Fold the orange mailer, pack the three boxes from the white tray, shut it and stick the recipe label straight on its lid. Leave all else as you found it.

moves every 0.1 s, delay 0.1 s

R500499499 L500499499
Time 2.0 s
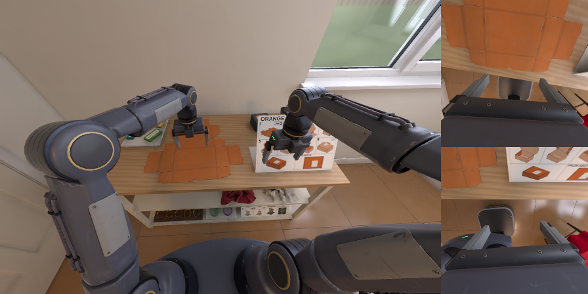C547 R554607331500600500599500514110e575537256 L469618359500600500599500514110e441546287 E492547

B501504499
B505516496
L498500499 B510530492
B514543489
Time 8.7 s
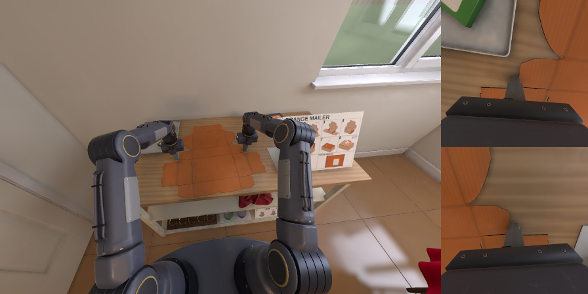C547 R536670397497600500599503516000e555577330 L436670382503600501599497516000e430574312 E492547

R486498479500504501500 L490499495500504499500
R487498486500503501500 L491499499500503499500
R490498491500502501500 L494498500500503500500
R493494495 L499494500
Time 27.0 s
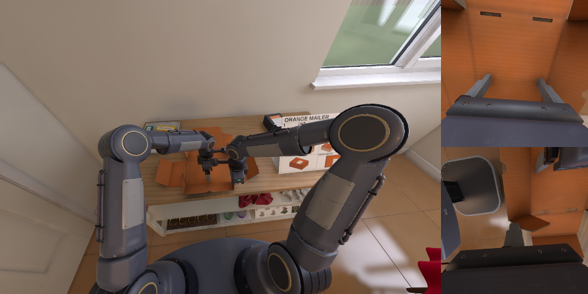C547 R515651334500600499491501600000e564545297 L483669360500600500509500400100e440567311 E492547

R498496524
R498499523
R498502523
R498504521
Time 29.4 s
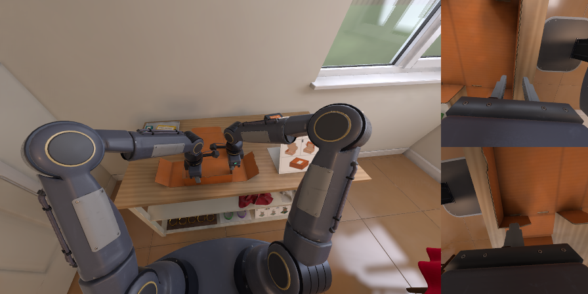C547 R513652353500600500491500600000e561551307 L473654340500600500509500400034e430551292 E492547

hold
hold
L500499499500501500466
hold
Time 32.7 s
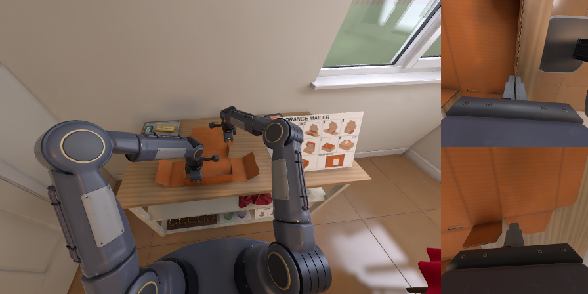C547 R509660407498598521491479597000e547577330 L473659340500600500509500400002e431552294 E492547

R500500496499500500500
R500500492498500500500
R501498487498500500500
R501496484498500500500
R501491484
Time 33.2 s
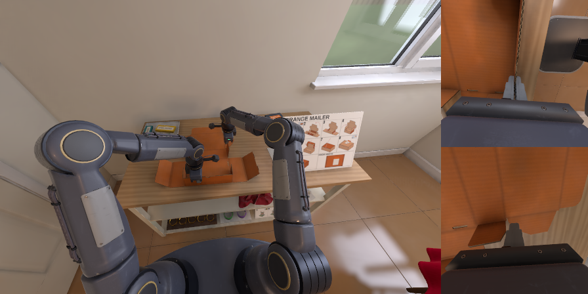C547 R509660404498598519491481598000e548576330 L473659339500600500509500400002e431552294 E492547

R500485484
R500483484501499500500
R501484483503500500500
R501486481506500500500
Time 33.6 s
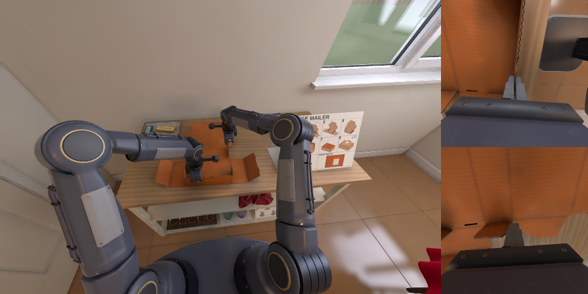C547 R509655398498598519491481598000e550569325 L473659339500600500507500400003e431552294 E492547

R501487478508500501500e512476480
R501489476509500501500
R501492475509500501500
R501495475507499501500
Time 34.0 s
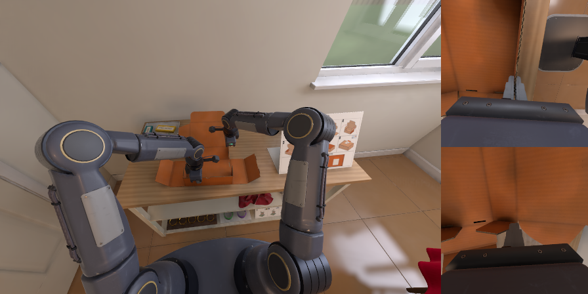C547 R510649390498595531491469595000e555559317 L473659339500600499506499400003e431552294 E492547

R502498475506500501500
R501501476505500501500
R501504477504500500500
R502506479
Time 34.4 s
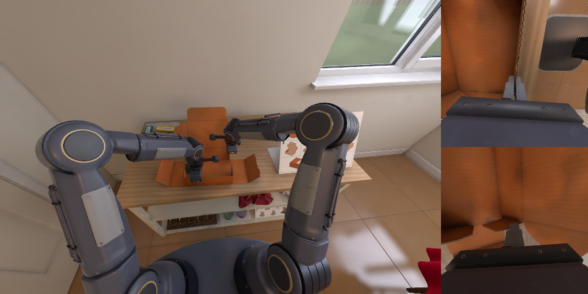C547 R511648381496591541492459591000e556551308 L473659339500600499507499400003e431552295 E492547

R502508481499500500512
R503508484492500499500
R503506486485500498536
R502504488482500498500
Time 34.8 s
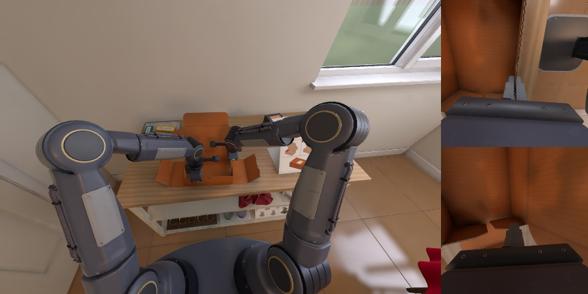C547 R512650373496592539491461592000e556549305 L473659339500600499507499400003e431552295 E492547

R501504488481500498540
R501503487482500499540
R501505484483500499531
R501509484487500499500
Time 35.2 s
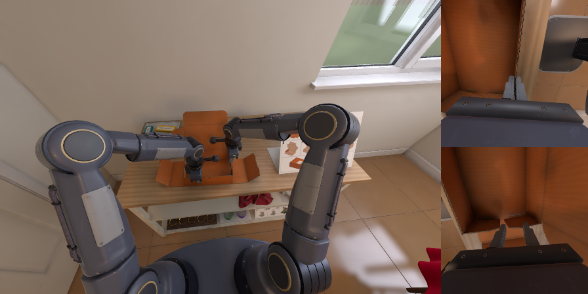C547 R512651368499599514491486599044e558553310 L473659340500600500508500400003e431552295 E492547

R501513487491500499500
R501512493
hold
hold
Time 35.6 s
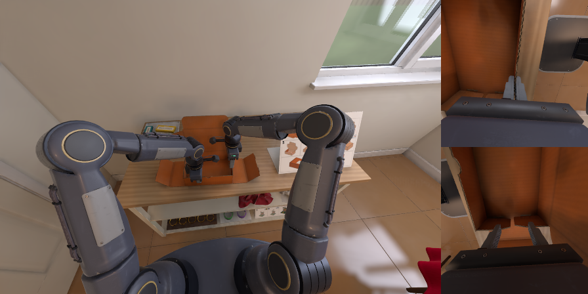C547 R512652364500600502491498600059e559555313 L473659340500600500508500400003e431553295 E492547

hold
L500500500500500500500
hold
hold
hold
L500500500500499500519
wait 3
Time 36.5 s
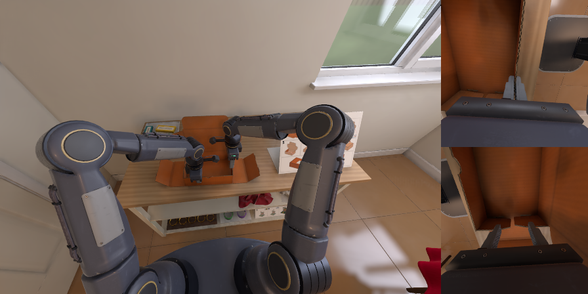C547 R512652364500600502491498600059e559555313 L473659340500600500507500400007e431552295 E492547

hold
hold
L500491499500499500500
L498470499
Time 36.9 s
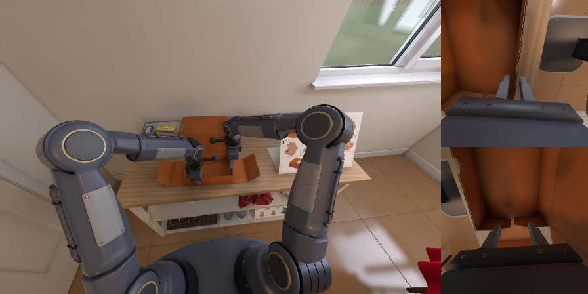C547 R512652363500600501491499600059e559555313 L473659340500600500508500400022e431553295 E492547

L490457501500495500478
L475462504499485499500
L463473508498477499500
L457486510498474499500
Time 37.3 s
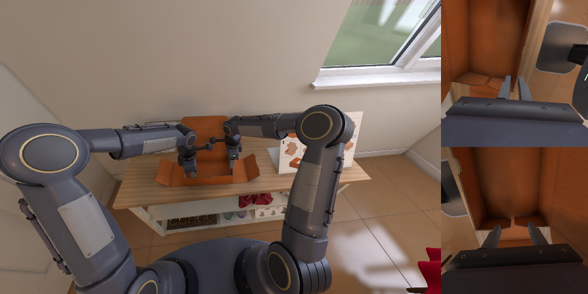C547 R512652364500600501491499600059e558555313 L466644341501600500523499403009e427548287 E492547

L455494511499474499500
L453497511499474498500
L452498512499474498500
L453499511499474499500
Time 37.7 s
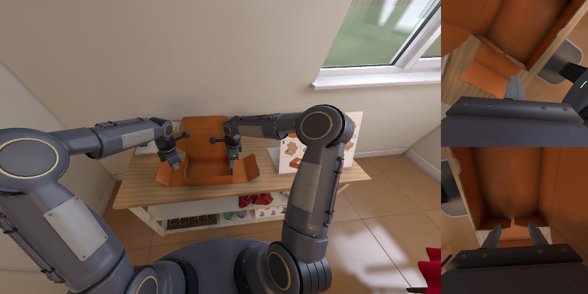C547 R512652363500600501491499600059e559555313 L446641346504600499559496419000e421547282 E492547

L453501511499474499500
L453505511499474499500
L454510510498474499500
L459514508499475499500
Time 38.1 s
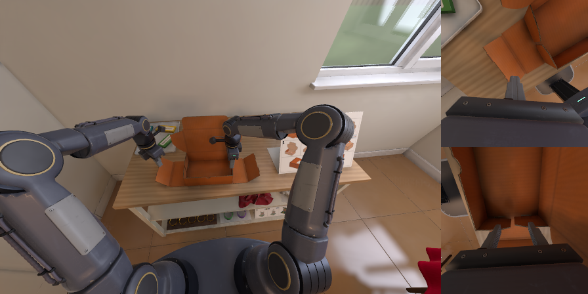C547 R512652363500600501491499600059e559555313 L426642351507600499585494448000e416549282 E492547

L467521507499474499500
L481531505499474499500
L494541502499474499500
L500546500499474499500
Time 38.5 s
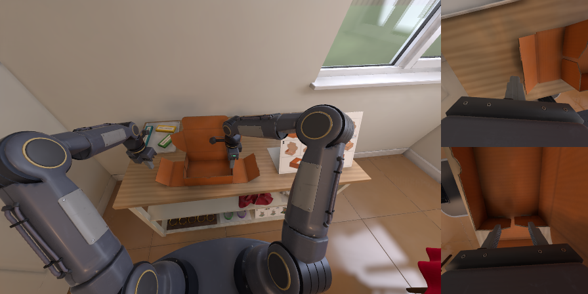C547 R512652363500600501491499600059e559555313 L414654354509600499598491485000e413553287 E492547

L502538499499479499500
L502521499500489499500
L501506500
hold
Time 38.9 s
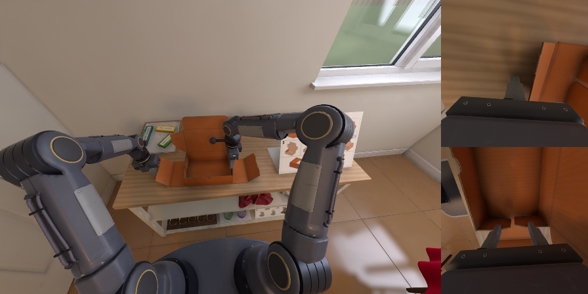C547 R512652363500600501491499600059e559555313 L414667354511599501599489509000e413559293 E492547

L501499500500500500500
hold
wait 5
L509499502500501500500
L518497504500502500500
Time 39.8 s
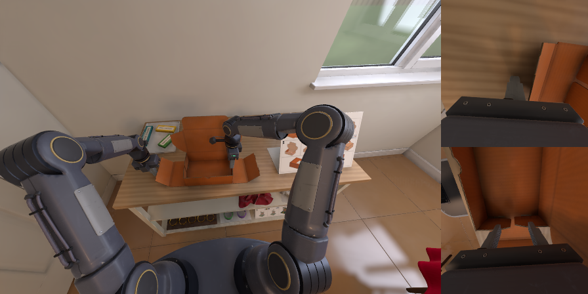C547 R512652363500600501491499600059e559555313 L415667354511599501599489509000e412559294 E492547

L522490504501502496500
L523482502501501492500
L524479501501500490500
L526480502501500489525
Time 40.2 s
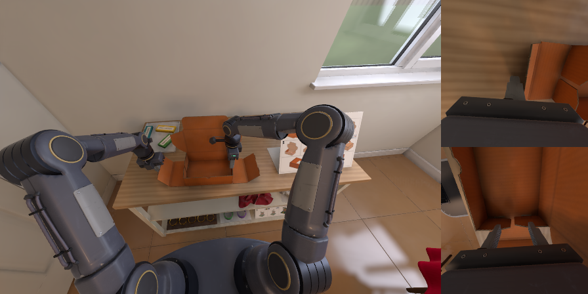C547 R512652363500600501491499600059e559555313 L423663356517599501598483507000e414557293 E492547

L525482502501500490500
L523482502502499492540
L519480503506498498540
L514479505511497503540
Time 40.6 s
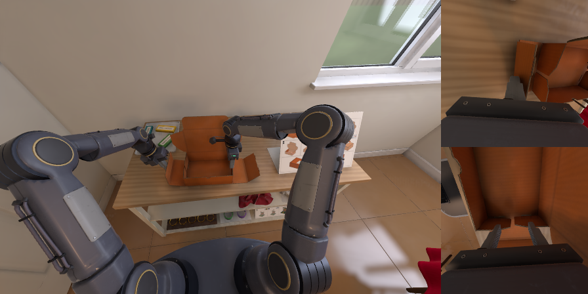C547 R513652363500600501491499600059e559555313 L433655356530595503595470507002e412556290 E492547

L517484507514496504540
L522491509515495500527
L526498510514495495500
L527502509513496491495
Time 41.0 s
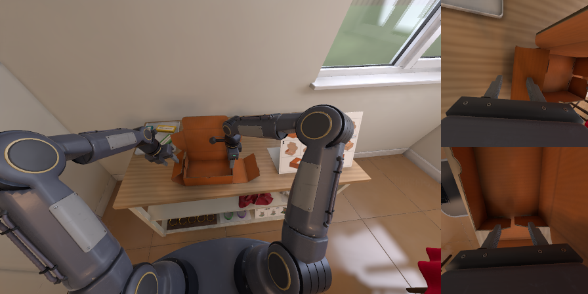C547 R512652364500600501491499600059e559555313 L441649360527594523596471507057e416549283 E492547

L527503509513496489500
L526503509512495488489
L525503509510495490500
L525507507508496494500
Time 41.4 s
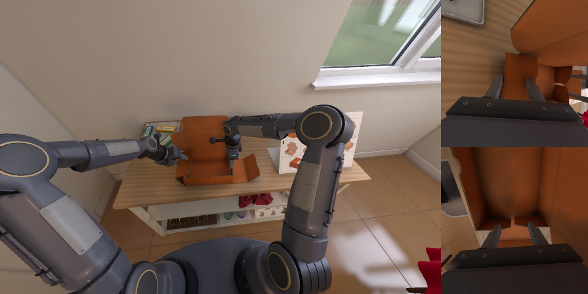C547 R512652364500600501491499600059e559555313 L452649364537583542590456506047e412551282 E492547

L517509506505498504500
L508511503501499513494
L504512501499500516500
L504515501498500517500
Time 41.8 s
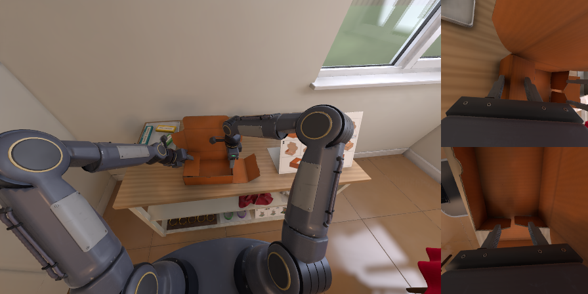C547 R513652364500600501490499600059e559555313 L458652366532581550591460507042e419550286 E492547

L502518501498500517500
L501519501499500518493
L499521501498500517500
L499521500498500517500
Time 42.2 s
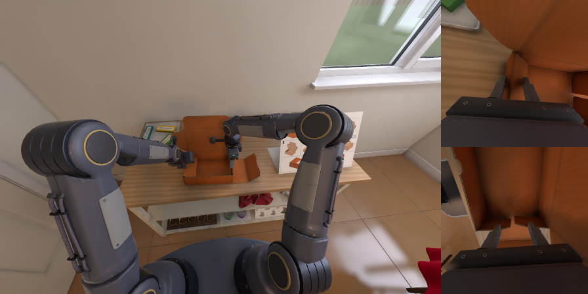C547 R512652364500600501490499600059e559555313 L458658367511587548598484508035e443547290 E492547

L499515500499500511500
L498506500500500504466
L492501499
L491501499
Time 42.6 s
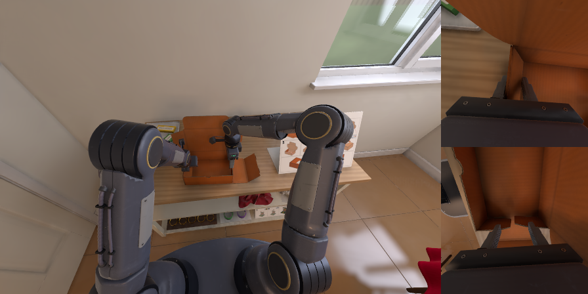C547 R512652364500600501490499600060e558555313 L456664367497588547600500507024e458550292 E492547

L495501500
L496501500500499501500
hold
hold
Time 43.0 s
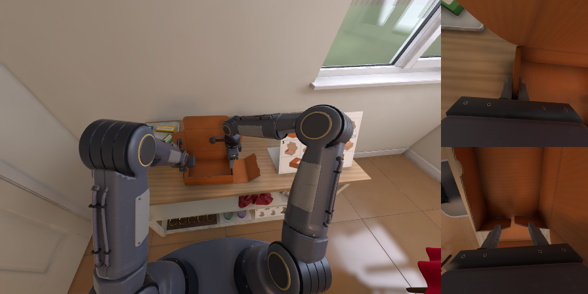C547 R512652364500600501490499600060e558555313 L455664367498588547600499506009e455549293 E492547

hold
L497507500500498500507
L497514500
L497519500
